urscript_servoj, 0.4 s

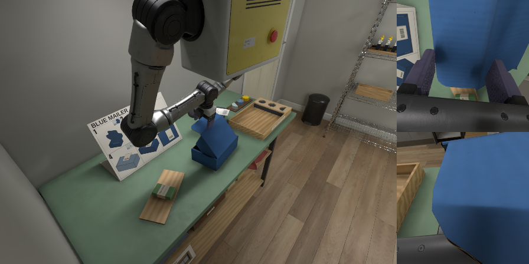R joints 33 18 -99 60 97 -107 -145, 180 -169 109, -95 -25 -21, -26 96 3, 2. L joints 17 16 -89 119 7 -100 7, 170 -30 214, 18 -6 -98, -98 -11 -17, 69. Torso joints 766. Base. Camera -437 538 768, 60 -53 -60, -67 -74 -1
servoj([0.5809, 0.3118, -1.7290, 1.0538, 1.6979, -1.8688, -2.5351]) # right
rq_move(249) # right
servoj([0.2969, 0.2710, -1.5599, 2.0704, 0.1181, -1.7398, 0.1299]) # left
rq_move(67) # left
set_torso([0.766])
set_base([0.000, 0.000, 0.0000])

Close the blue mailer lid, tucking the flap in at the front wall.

servoj([0.5804, 0.3112, -1.7286, 1.0529, 1.6978, -1.8681, -2.5409]) # right
rq_move(255) # right
servoj([0.2651, 0.1148, -1.5829, 1.8720, -0.0102, -1.8223, 0.2255]) # left
